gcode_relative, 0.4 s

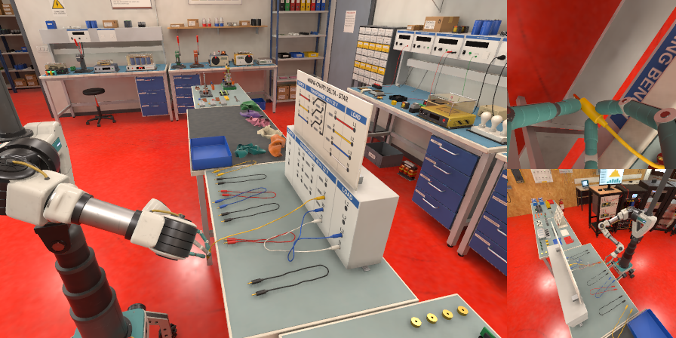R 462 10 749, 58 -7 -81, 81 -2 58, 17, tips 0 -20 199, 11 6 200, -10 5 201. Base. Camera 415 -891 1619, 24 85 -48, 96 -27 -1

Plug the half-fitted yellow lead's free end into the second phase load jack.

G91 G1 X0.0 Y0.0 Z0.0 A0.0 B0.0 C0.0 S16.3
M100 (index) -10.1 -9.9 -7.4
M100 (middle) 7.7 -9.2 -6.0
